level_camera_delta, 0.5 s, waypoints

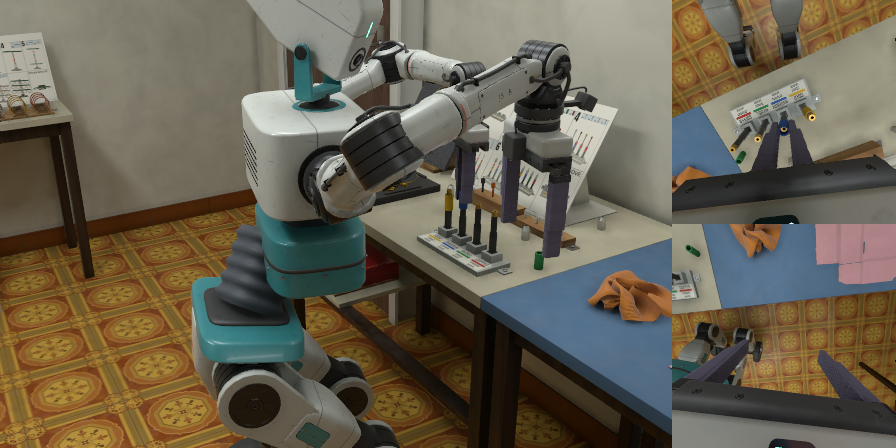R 288 475 1092, 0 100 0, 25 0 -97, 128. L 265 594 1565, 0 100 0, -24 0 97, 18. Base. Camera 718, -1 39 92, 100 2 0

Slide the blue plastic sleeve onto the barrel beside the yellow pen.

R500500500 L500522500500500500512 B500500500
